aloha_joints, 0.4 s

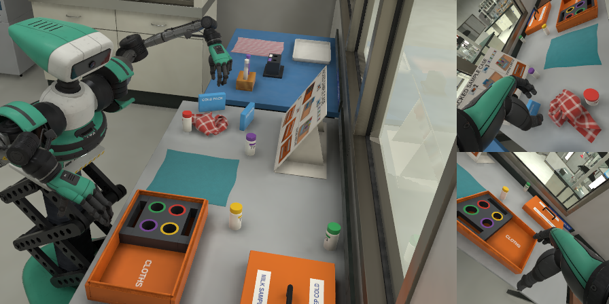R joints 105 95 -63 118 104 -78 2, 438 -352 235, 1 1 -100, 91 41 1, 96, tips 15 -12 123, 21 106 124, 4 106 125, -13 107 122, -28 104 102. L joints 100 117 -66 97 123 -87 -49, 320 550 208, 1 0 -100, -83 56 -1, 46, tips 15 -16 124, 24 -77 125, 6 -77 125, -10 -40 66, -22 -40 60. Torso joints 174. Base. Camera 1121 -993 1014, -36 75 -55, 89 45 4
[1.740, 2.049, -1.151, 1.695, 2.153, -1.515, -0.847, 0.48, 0.015, -0.016, 0.124, 0.024, -0.077, 0.125, 0.006, -0.077, 0.125, -0.010, -0.040, 0.066, -0.022, -0.040, 0.060, 1.826, 1.652, -1.091, 2.052, 1.809, -1.369, 0.030, 1.00, 0.015, -0.012, 0.123, 0.021, 0.106, 0.124, 0.004, 0.106, 0.125, -0.013, 0.107, 0.122, -0.028, 0.104, 0.102, 0.174, 0.000, 0.000, 0.000]

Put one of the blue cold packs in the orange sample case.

[1.748, 2.062, -1.293, 1.428, 2.196, -1.641, -1.269, 0.48, 0.015, -0.016, 0.124, 0.024, -0.078, 0.125, 0.006, -0.077, 0.125, -0.010, -0.040, 0.066, -0.021, -0.040, 0.060, 1.826, 1.651, -1.091, 2.052, 1.807, -1.370, 0.032, 1.00, 0.015, -0.012, 0.123, 0.021, 0.106, 0.124, 0.004, 0.106, 0.125, -0.013, 0.107, 0.122, -0.028, 0.104, 0.102, 0.174, 0.000, 0.000, 0.000]
